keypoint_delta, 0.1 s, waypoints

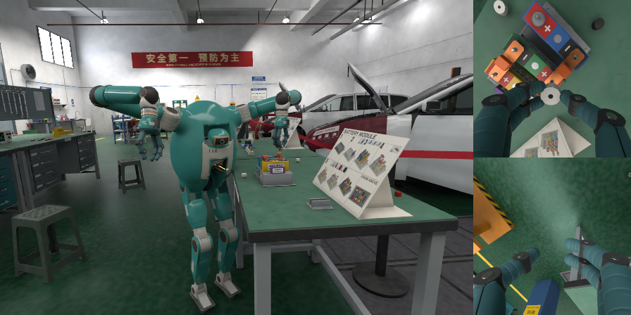R -327 172 941, 3 95 -32, 43 28 86, 31, tips 0 -25 146, 12 24 147, -12 24 147. L 225 200 1328, -3 100 -1, 72 3 70, 18, tips 0 18 145, 12 -17 147, -12 -17 146. Base. Camera 378, 0 19 98, 100 3 0

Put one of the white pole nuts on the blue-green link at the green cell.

R499500500503501502500499495t500500500i500500500m500501500 L500510500489499489510500511t500493498i500508497m500506498 B500500500
